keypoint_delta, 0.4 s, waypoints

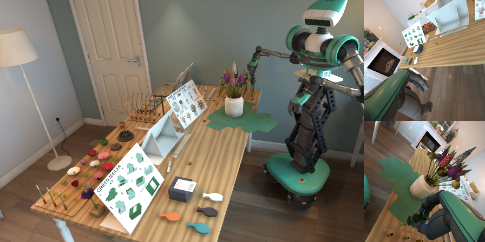R 569 898 2317, -10 99 -1, -56 -7 -82, 19, tips 15 27 124, 24 60 125, 6 62 125, -10 41 57, -22 41 51. L 618 826 1429, 0 100 0, 95 0 32, 28, tips 15 -25 124, 24 -68 126, 6 -69 125, -10 -40 66, -21 -39 60. Base. Camera 1152, -4 50 87, 100 9 0

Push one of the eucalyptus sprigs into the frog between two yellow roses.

R502483437445493478474491498t501518495i499493498m500490496r500502499l500501499 L500500499500500501500501501t500500500i500500500m500500500r500499500l500500500
